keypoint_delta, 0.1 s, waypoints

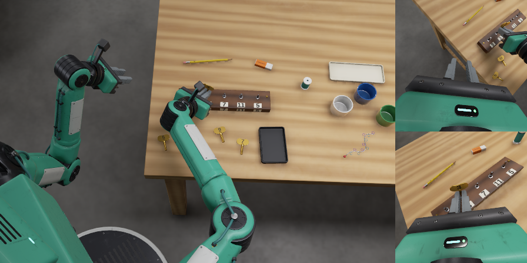R 38 1150 633, 45 58 68, 84 0 -55, 5. L -215 1060 641, 50 76 41, 63 1 -78, 25. Camera 1212, 1 92 40, 100 -1 0

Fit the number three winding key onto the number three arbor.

R498500501507502496499502500 L500500500503500496497500503
